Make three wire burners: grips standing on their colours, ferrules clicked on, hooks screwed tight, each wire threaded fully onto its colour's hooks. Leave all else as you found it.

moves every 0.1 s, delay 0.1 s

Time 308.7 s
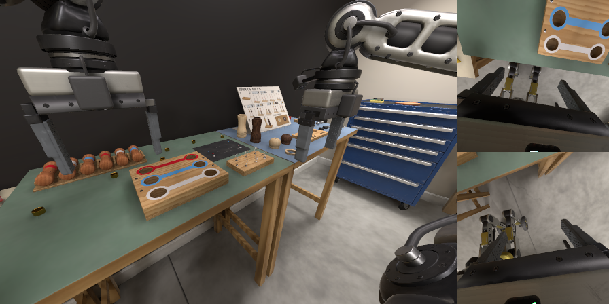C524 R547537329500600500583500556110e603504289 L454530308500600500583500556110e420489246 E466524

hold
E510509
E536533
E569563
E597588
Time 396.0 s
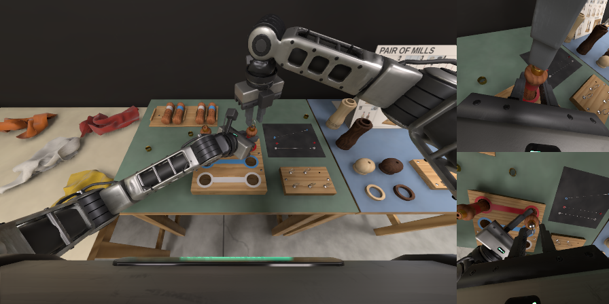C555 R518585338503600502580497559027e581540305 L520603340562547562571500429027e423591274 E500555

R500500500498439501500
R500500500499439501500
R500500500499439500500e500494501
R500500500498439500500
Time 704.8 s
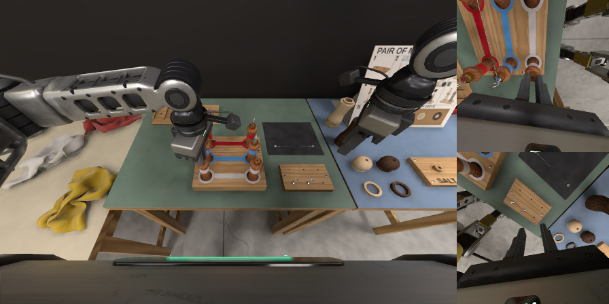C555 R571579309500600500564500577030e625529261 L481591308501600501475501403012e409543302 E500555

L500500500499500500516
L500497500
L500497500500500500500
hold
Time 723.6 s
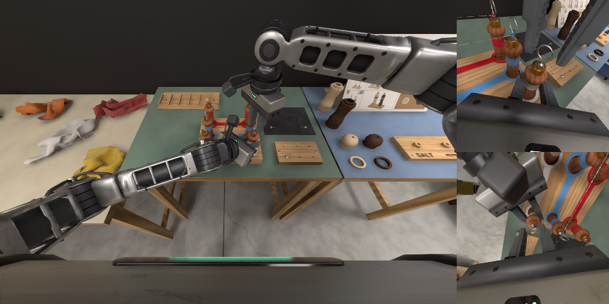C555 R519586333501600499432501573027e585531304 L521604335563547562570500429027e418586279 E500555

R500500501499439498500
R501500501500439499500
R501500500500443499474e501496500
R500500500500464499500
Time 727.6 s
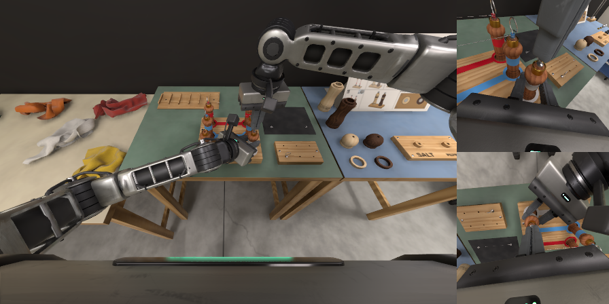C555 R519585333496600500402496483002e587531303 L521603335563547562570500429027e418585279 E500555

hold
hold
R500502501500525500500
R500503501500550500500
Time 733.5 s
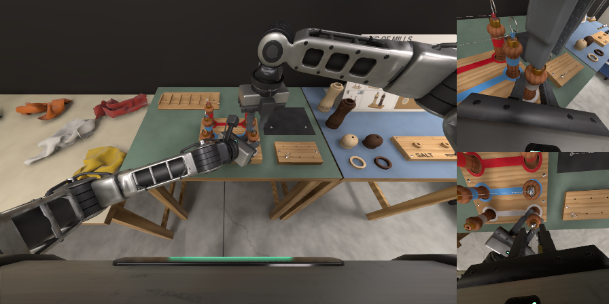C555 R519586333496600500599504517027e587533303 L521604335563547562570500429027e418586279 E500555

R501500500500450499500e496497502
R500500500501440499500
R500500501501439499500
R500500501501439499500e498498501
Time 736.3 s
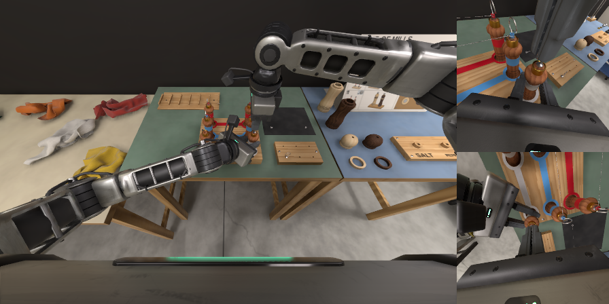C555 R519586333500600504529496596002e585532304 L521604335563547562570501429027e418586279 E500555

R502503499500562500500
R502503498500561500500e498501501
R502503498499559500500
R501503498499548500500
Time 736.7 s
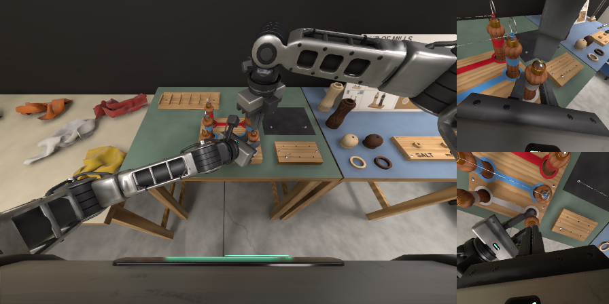C555 R519586333503600503593496537002e584532304 L521603335563547562570501429027e418586279 E500555

R501503498499534499500
R501503498499518499500
hold
R501503499
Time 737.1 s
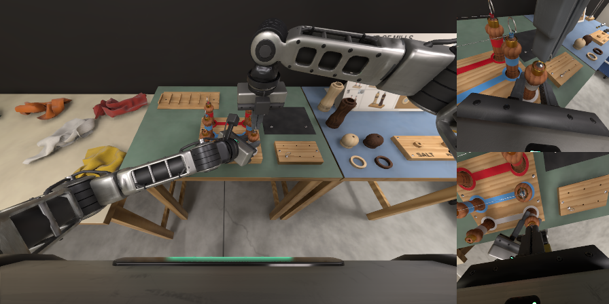C555 R519585333504600501600497498002e584533304 L521603335564547561569500428027e418585279 E500555

hold
R501503499499502500524 L499501501499498500523
R501502499
R500500499
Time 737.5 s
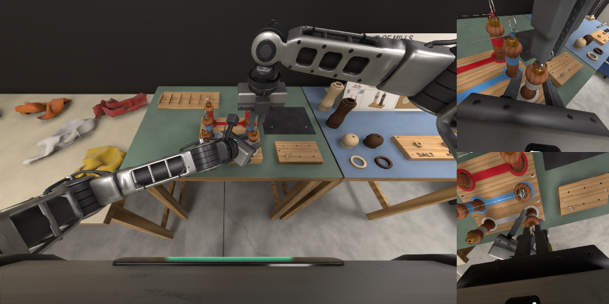C555 R520586333503600500600497497026e584533304 L521603335563548561570500428050e418585279 E500555

R500498500
hold
hold
R500500500
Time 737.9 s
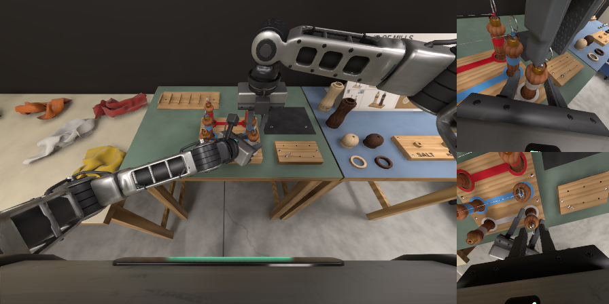C555 R520586333503600500600497496026e584533304 L521603335563547562570500429050e418585279 E500555

hold
hold
R500495500 L497497496
R500489500 L492494492
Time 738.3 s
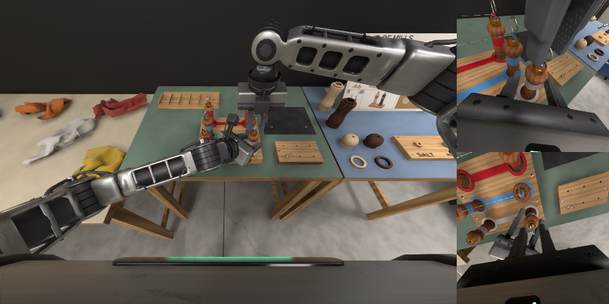C555 R520585333503600500600497496026e584533304 L521603335563547562570500429050e418585279 E500555

R503483499500496500500 L484488487500499500500
R507481499500490500500 L476483484500498500500
R514486498499480500500 L469477486500496500500e473489490
R520495497499470501500 L462474491500494500500e470485490
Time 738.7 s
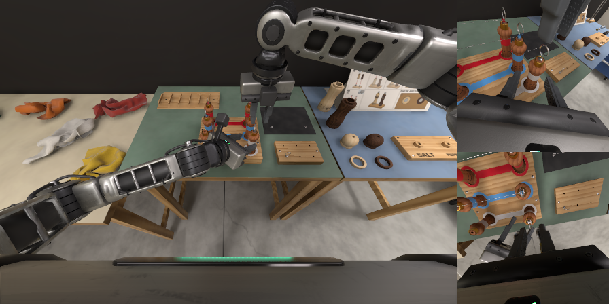C555 R522578332503600500600497507026e585530304 L513597329562547563572500430050e412584276 E500555

R525505497499462501500 L457471495500492500500e468483490
R528514497498458501500 L454473498500491500500e468482488
R529522496498456501500 L452483500500490500500e467482482
R530529496498455501500 L453498500500490500500e468484475
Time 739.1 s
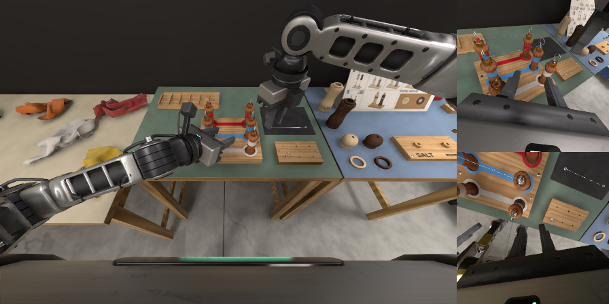C555 R534584331501600499576500566026e597532297 L491586327552547571580500441050e395576269 E500555

R530533496498456501500 L460516499500491500500e474489470
R529534496499456501500 L469529499501493500500
R528533496499458501500 L480529500501496501500
R525530497499462501500 L490522500500498501500
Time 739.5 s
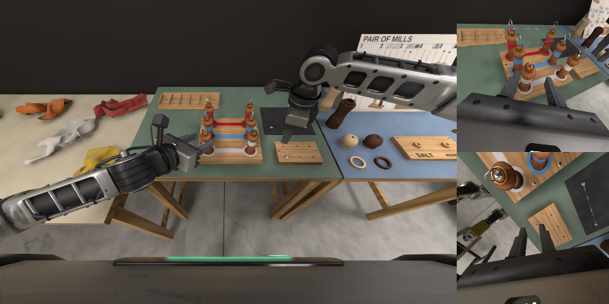C555 R547598329500600498521502598026e606538289 L478595326545547576586500449050e386573258 E500555

R519523498499471501500 L496512500
R512515498499481501500
R506506499500491500500
R502502500500497500500
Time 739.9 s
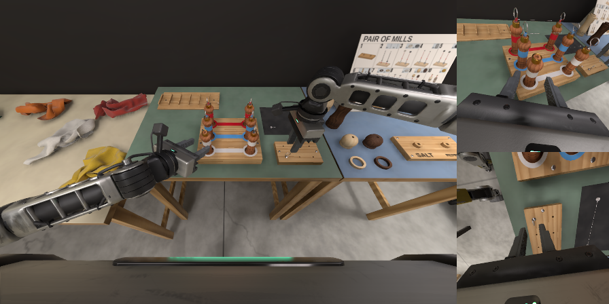C555 R552605328500600496491503599026e609540286 L477598326544547576586500450050e386573256 E500555

hold
hold
hold
R499506500500499499500 L502502503
R499513500500498499500e497502503 L504503506
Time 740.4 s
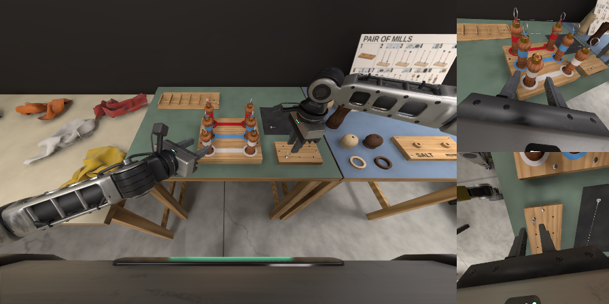C555 R553605328500600496490504599026e608541286 L477598327544547576586501450050e387574256 E500555

R499519500500498500500e497505502 L506506510500500499500
R499520501500498500500e497505502 L508508514
R500517500e498505501 L509509515
R500510500 L509509515
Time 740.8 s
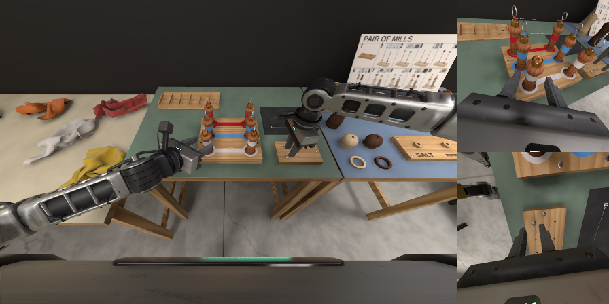C555 R552613328501600496487504599026e607543287 L480601331545547576586500450050e390577260 E500555

L506507512
L504505507
R500500500 L502502503
hold
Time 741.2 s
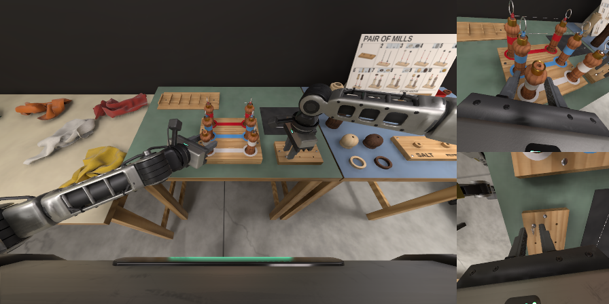C555 R552615328501600496487504599026e607543287 L482604336545547576586500450050e393579262 E500555

hold
R500500500500500500474
hold
hold
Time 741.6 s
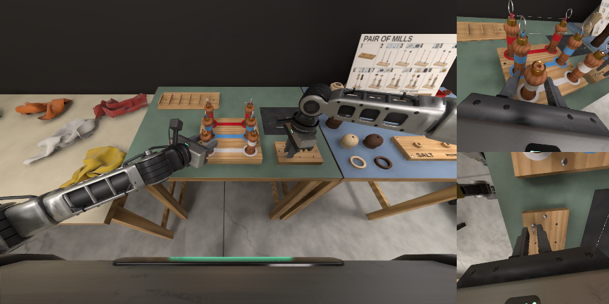C555 R552615328501600496487504599002e607543287 L482604336545547576586500450050e393579262 E500555

hold
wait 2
R500497500 L500500500500500500460
R500493500 L500500500500500500460
R500484500 L500500500500500500460
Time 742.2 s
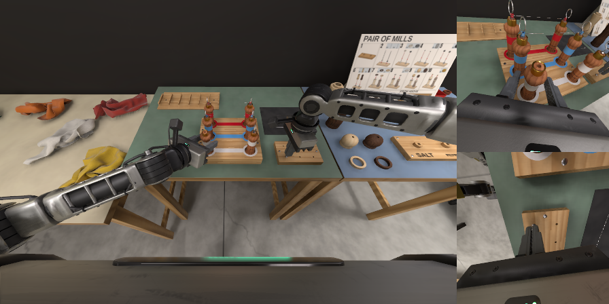C555 R552614328501600496487504599002e607542287 L482603336545547576586500450035e393579262 E500555

R500476500500500501500 L500500500500500500473
R498467501500499501500
R495460501500497500500
R486458501500491500500
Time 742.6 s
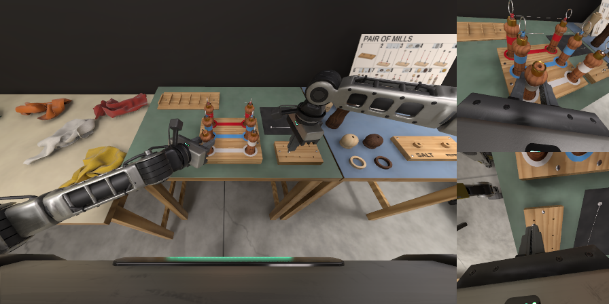C555 R552602328500600496486503599002e608538287 L482603336545547576586500450027e393579262 E500555

R476460501500484500500
R467463502500478500500
R461465503500475500500
R458467503500473500500e468483526
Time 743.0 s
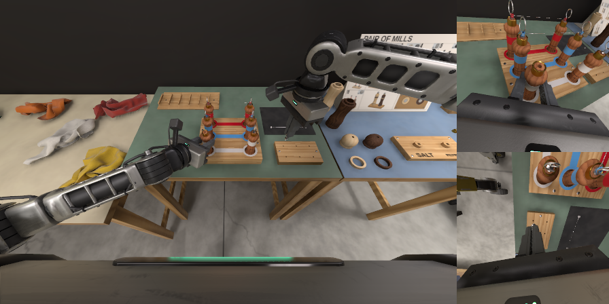C555 R540585329501600497461503592002e600532295 L482603336545547576586500450027e393579262 E500555

R457469503500472500500e465480523
R455474503500471500500e461484522
R453481503500470500500
R451493504500469500500
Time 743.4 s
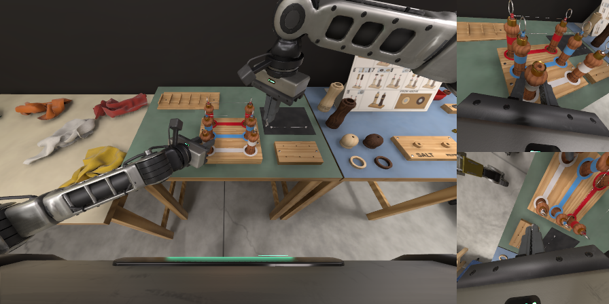C555 R521573330503600497426504568002e584525304 L482603336545547576586500450027e393579262 E500555

R450504504500467500500
R449511503500466500500
R449514503500467501500
R451515504501468501500
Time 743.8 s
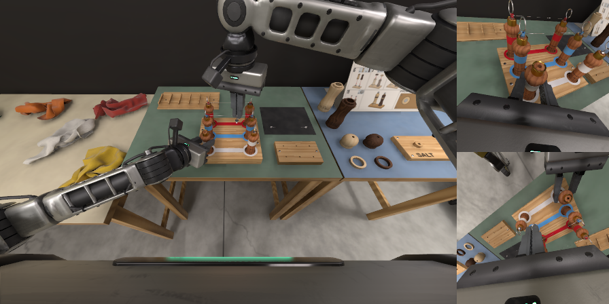C555 R500574332504600499403504525002e563527310 L482603336545547576586500450027e393579262 E500555

R455513504501471501500e458503502
R466510503501478500500e466500500
R478506502501485500500
R489504501
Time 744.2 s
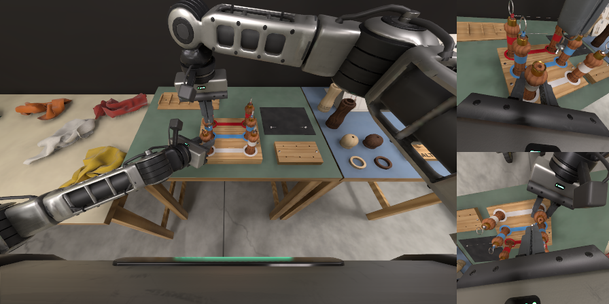C555 R484579333504600500401504490002e550528310 L482604336545547576586500450027e393579262 E500555

R497501501500498501500
hold
hold
hold
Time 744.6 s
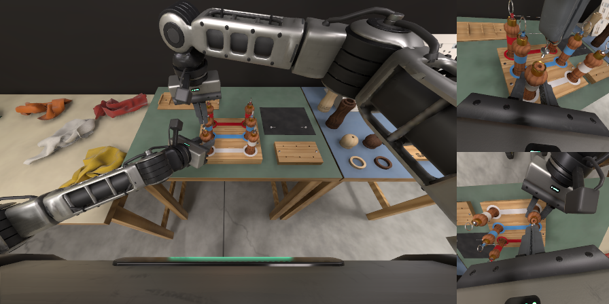C555 R481580333503600501402504483002e548528310 L482604336545547576586500450027e393579262 E500555

R500503500
R500506500
R500508500
R500509499
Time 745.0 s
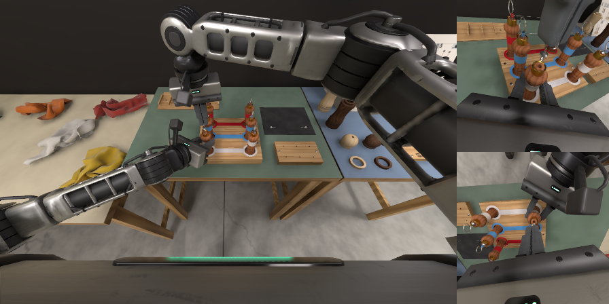C555 R481582333503600501401504483002e548529310 L482604336545547576586500450027e393579262 E500555

R500510499
R500509500
R500506501
R500504500
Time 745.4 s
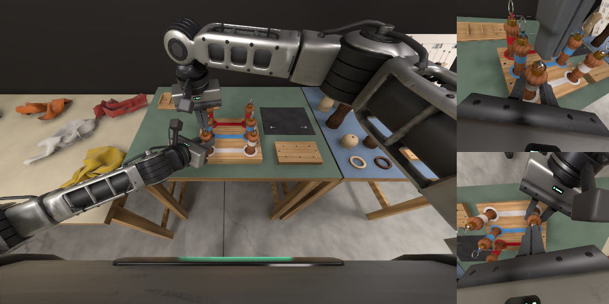C555 R481585333503600501401504483002e548531310 L482604336545547576586500450027e393579262 E500555

R500503500
hold
hold
R500503500500525500500
R500503500500550500500
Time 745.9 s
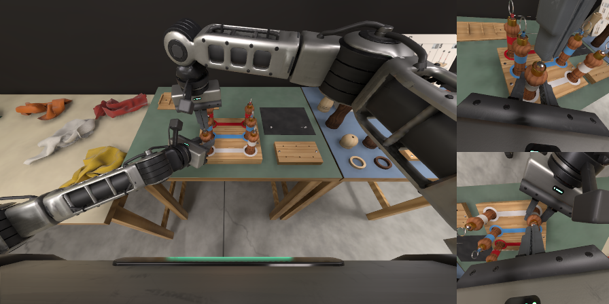C555 R481586333503600501401504487002e548532310 L482604336545547576586500450027e393579262 E500555

R500503500500561500500e499501500
R500503500500562500500
R500503500500561500500
R500503500499561500500
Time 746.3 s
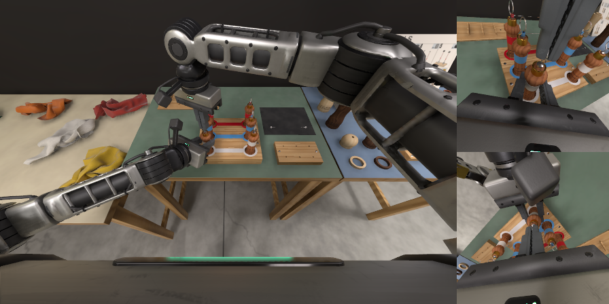C555 R481585333503600498419503559002e547532310 L482604336545547576586500450027e393579262 E500555

R499503500500562500500e502503500
R499504500500562500500
R499503500500562501500
R500503501500562501500e504502501
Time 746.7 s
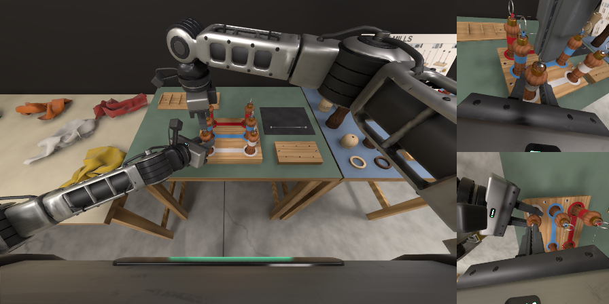C555 R481585333500600497507503600002e549534310 L482604336545547576586500450027e393579262 E500555

R500503501500561500500
R499504501500561500500
R499504501500562501500
R500503501500558501525e505500500
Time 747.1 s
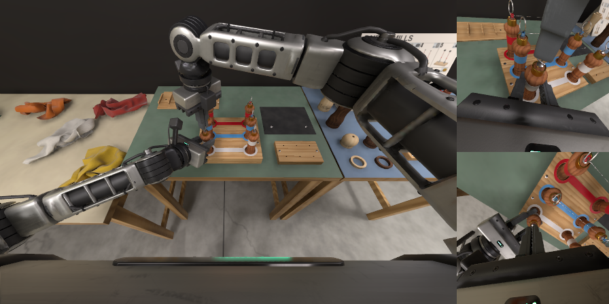C555 R480585333497600498582503557002e550534310 L482603336545547576586500450027e393578262 E500555

R500502501500537500500
R500499500500510500500
R500498499500477500500
R501498500500452499500
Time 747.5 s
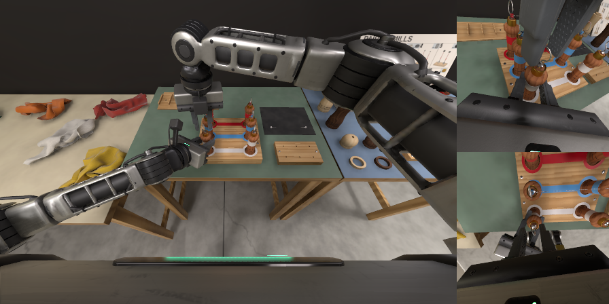C555 R480586333497600499597504522027e551534310 L482604336545547576586500450027e393579262 E500555

R500500500501441499500
R500500500501439499500
R500500500502439499500e498496500
R500500500502439499500
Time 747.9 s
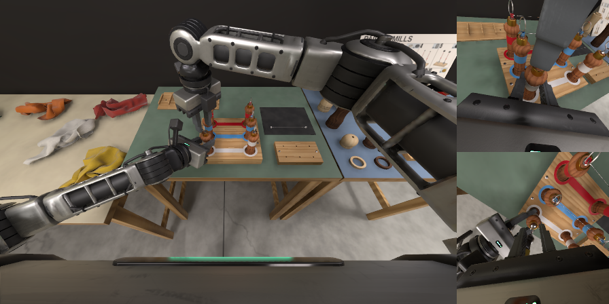C555 R481586333499600498557502582027e549534310 L482604336545547576586500450027e393579262 E500555

R500500500501439500500
R500500500501439500500e502496500
R500500501502440501500
R500500501502440501500
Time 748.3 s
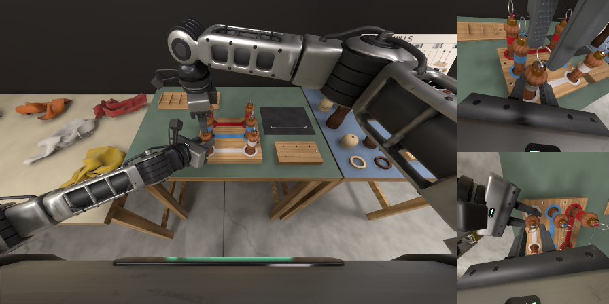C555 R480586333500600500460499592027e550532310 L482603336545547576586500450027e393579262 E500555

R500500500501439501500
R499500500501439501500
R499500500501439501500e502499500
R500500500500443501474
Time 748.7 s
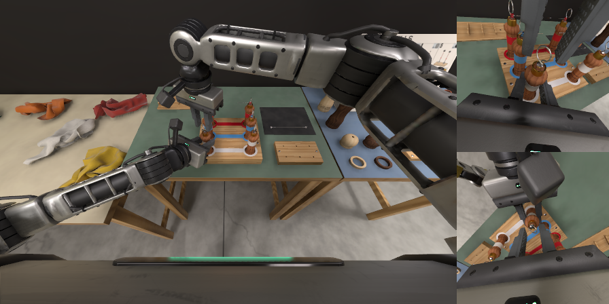C555 R480585333498600501407497537027e550533310 L482603336545547576586500450027e393579262 E500555

R500500500500464501500
hold
R500500500500498500500
R500500500500504500500
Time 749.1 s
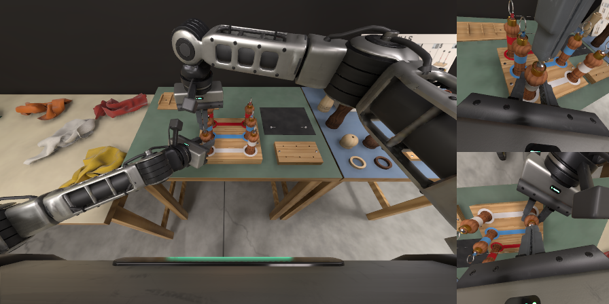C555 R480586333496600499401496484002e551533310 L482604336545547576586500450027e393579262 E500555

R500502500500525500500
R500503500500547500500e502498500
R500503500500559500500
R500503500500561500500
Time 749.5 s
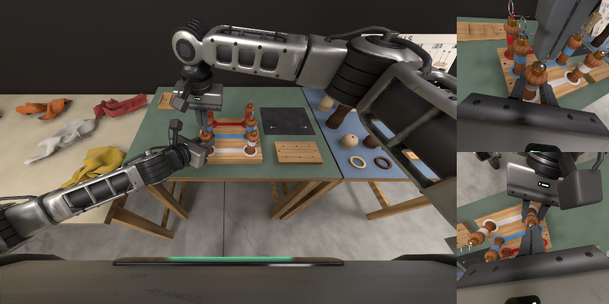C555 R480585333496600501404496529002e551532311 L482604336545547576586500450027e393579262 E500555

R500503500500561500500
R500503500499562500500
R500503500499562500500e495500500
R500503500500561500500
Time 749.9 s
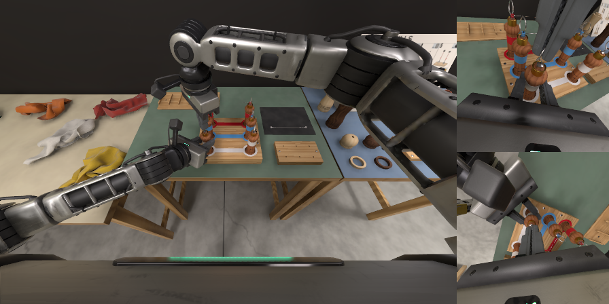C555 R481585334498600504463496593002e550532310 L482603336545547576586499450027e393578262 E500555

R500503500500561500500
R500503500500562500500
R500503500500562500500e497502499
R500503500500561501500
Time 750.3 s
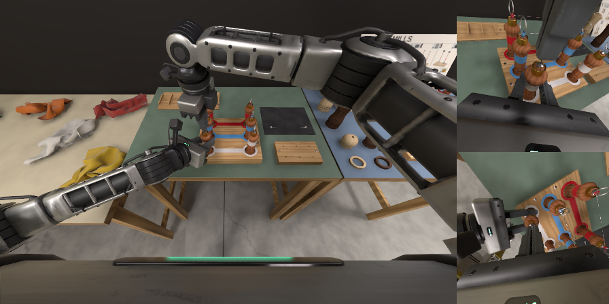C555 R481586333502600504550496587002e548533310 L482604336545547576586499450027e393578262 E500555

R500503500500561501500
R500503500500557500525e499503499
R500502500500537500500
R500499500
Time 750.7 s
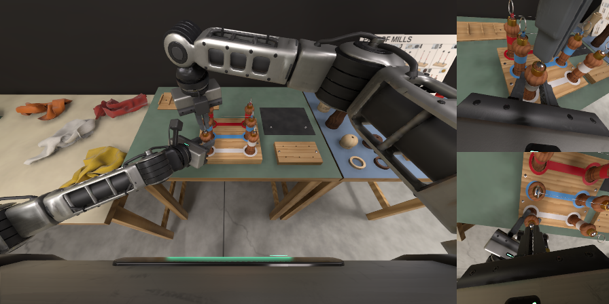C555 R481586333504600501598496522027e547534310 L482604336545547576586500450027e393579262 E500555

hold
R500499500500500500500
hold
hold
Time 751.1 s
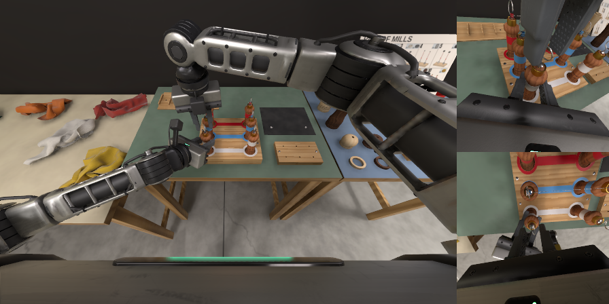C555 R481586333504600501599496516027e547534310 L482604336545547576586500450027e393579262 E500555

R499500500500475501500
R499500500499450501500
R500500500499440501500
R500500500499440501500e506497500
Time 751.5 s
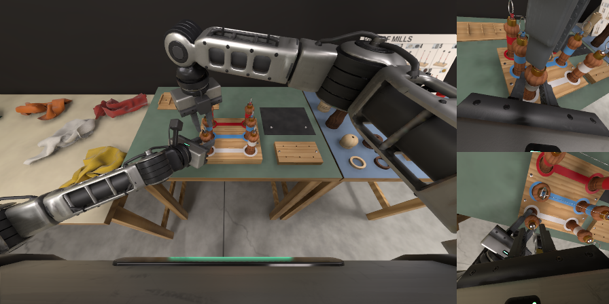C555 R481586333502600502574497568027e548534310 L482604336545547576586500450027e393579262 E500555

R500500500499439501500
R500500500499439501500
R499500499498439500500
R499500500498439499500e497495500
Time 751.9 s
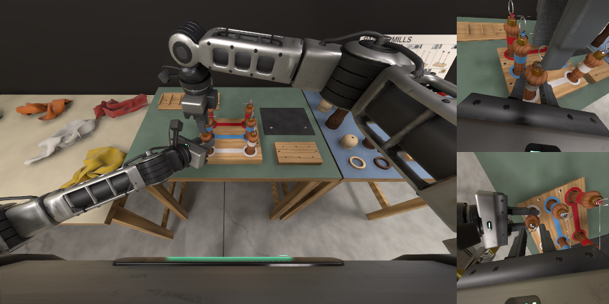C555 R481586333500600501505499600027e549534310 L482604336545547576586500450027e393579261 E500555

R500500500499439499500
R501500500499439500500
R501499500499439499500
R500500500500439499500
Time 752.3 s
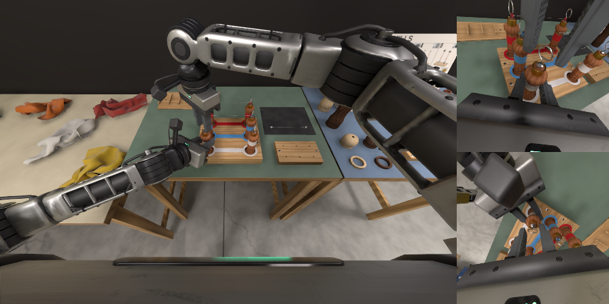C555 R481585333502600499418502557027e548532310 L482603336545547576586500450027e393579262 E500555

R500500500500439499500e498496500
R501500500500443498474
R500500500500464499500
R500501500 L500501499
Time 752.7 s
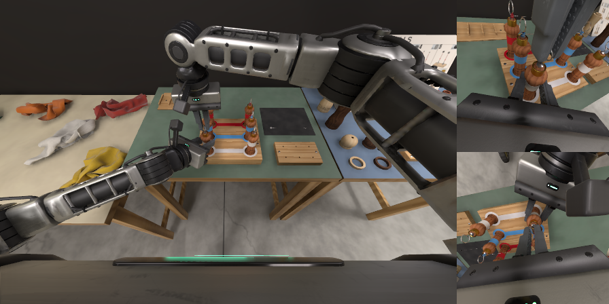C555 R481586333504600501401504485002e548532310 L482604336545547576586500450027e393579261 E500555

R500500500500498500500
R500501500500504500500
R500502500500525500500
R500503500500548500500e498503500
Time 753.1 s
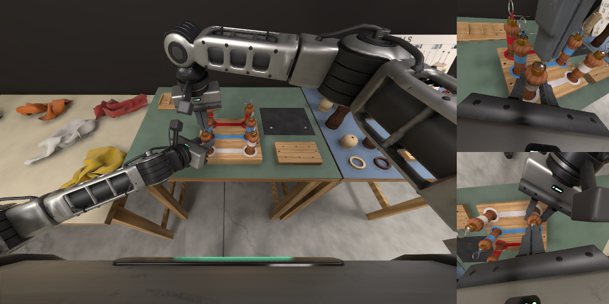C555 R481586333504600500400504498002e547533310 L482604336545547576586500450027e393579261 E500555

R500503500500559500500
R500503499500562500500e501502500
R499503500500562500500
R499503500500562500500
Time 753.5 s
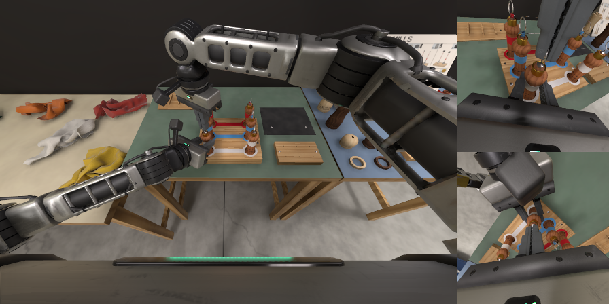C555 R481586333503600497434504575002e547533310 L482604336545547576586500450027e393579262 E500555

R499503500500562501500e502503501
R499503500500562501500
R499503500500562500500
R499503501500562500500
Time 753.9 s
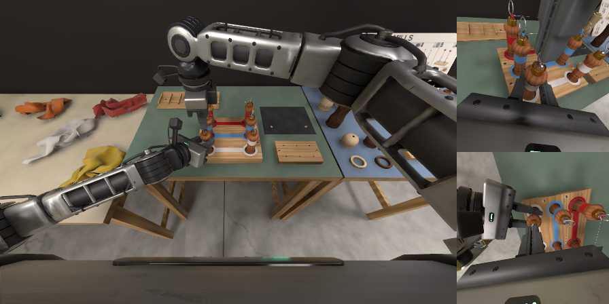C555 R481585333500600497518503598002e549533310 L482603336545547576586500450027e393578262 E500555

R499503501500561501500e505503500
R500503501500561501500
R500503501500562500500
R499503501500558500525e502503500
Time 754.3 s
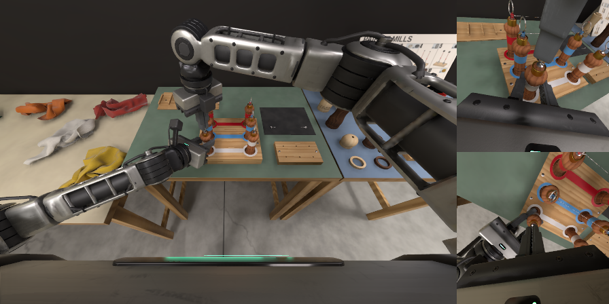C555 R480586333497600498588504548002e550535310 L482604336545547576586500450027e393579262 E500555

R500502501500537500500
R500500501500510500500
R500498500500478500500
R500499500501453499500
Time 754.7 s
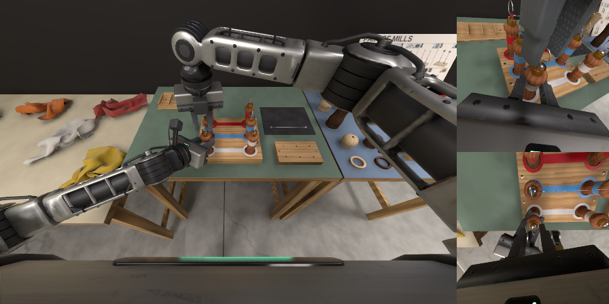C555 R480586333497600499597503523027e550535310 L482603336545547576586500450027e393579262 E500555

R501500500501442499500e498496500
R501500500501439499500
R500499500501439499500
R500500500501439499500e498495500
